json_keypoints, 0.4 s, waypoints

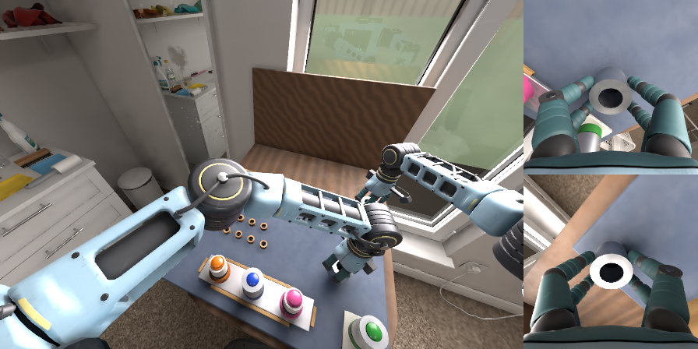R 591 -322 55, 0 0 -100, -55 83 0, 43, tips 18 -29 131, 19 30 132, -19 30 131, -19 -29 131. L 351 -186 55, 0 0 -100, 55 -84 0, 43, tips 19 30 131, 19 -30 131, -19 -29 131, -19 28 131. Base. Camera 136 8 596, 71 9 -69, 13 -99 0
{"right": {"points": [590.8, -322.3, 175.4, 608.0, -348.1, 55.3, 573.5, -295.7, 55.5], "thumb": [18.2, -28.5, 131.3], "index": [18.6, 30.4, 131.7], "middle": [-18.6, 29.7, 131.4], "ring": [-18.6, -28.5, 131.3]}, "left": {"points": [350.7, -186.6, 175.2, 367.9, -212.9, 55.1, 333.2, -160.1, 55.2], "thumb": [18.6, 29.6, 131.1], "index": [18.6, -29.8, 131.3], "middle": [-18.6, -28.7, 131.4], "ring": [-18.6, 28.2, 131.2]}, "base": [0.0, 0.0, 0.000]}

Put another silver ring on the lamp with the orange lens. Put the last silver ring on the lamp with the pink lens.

{"right": {"points": [543.2, -284.1, 204.5, 558.9, -300.1, 84.4, 526.8, -267.0, 84.6], "thumb": [18.2, -18.0, 128.7], "index": [18.6, 14.2, 127.4], "middle": [-18.6, 14.0, 127.0], "ring": [-18.6, -12.5, 127.4]}, "left": {"points": [346.6, -151.1, 230.4, 362.6, -166.8, 110.3, 329.7, -134.6, 110.5], "thumb": [18.6, 18.4, 128.5], "index": [18.6, -14.2, 127.2], "middle": [-18.6, -12.5, 127.2], "ring": [-18.6, 12.8, 127.4]}, "base": [-0.2, 0.1, 0.000]}
